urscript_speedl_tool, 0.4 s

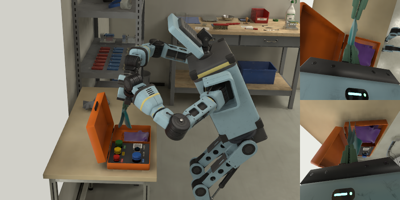R -115 872 1922, -17 86 -48, 97 22 5, 2. L -107 871 1821, -22 86 46, 97 23 4, 2. Base. Camera 1052, 1 41 91, 100 -3 0

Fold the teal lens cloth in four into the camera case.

speedl(in_tool([-0.100, -0.029, 0.083, 0.21, 0.03, 0.02]), a=5) # right
rq_move(251) # right
speedl(in_tool([-0.127, -0.042, -0.033, 0.09, 0.04, 0.20]), a=5) # left
rq_move(255) # left
set_base([0.000, 0.000, 0.000])
